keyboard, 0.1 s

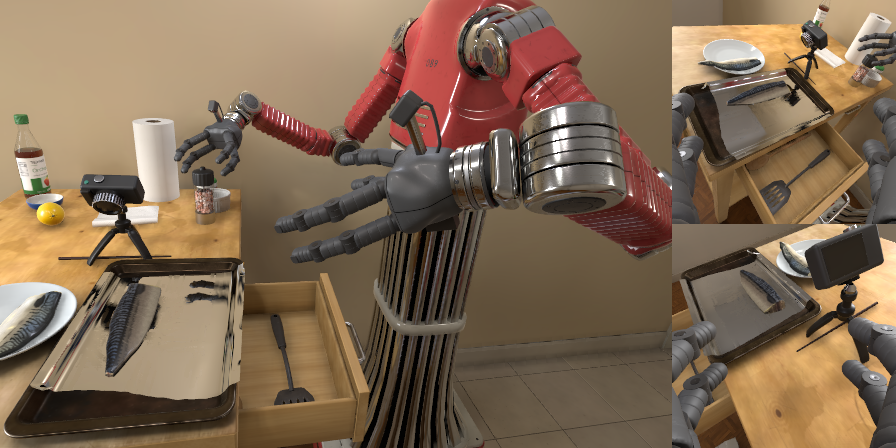R -298 276 955, -26 44 -86, -94 10 33, 97, tips 18 -58 147, 18 55 147, -18 55 147, -18 -55 147. L 3 160 436, -79 37 48, 41 -25 88, 126, tips 18 74 147, 18 -74 147, -18 -74 147, -18 74 147. Camera 610, 3 39 92, 100 -7 0

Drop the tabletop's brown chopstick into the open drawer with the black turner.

R> a5 f11 s14 i2 e3 l1 x14 thumb 0 2 0 index 0 -3 -1 middle 0 -3 -1 ring 0 3 -1
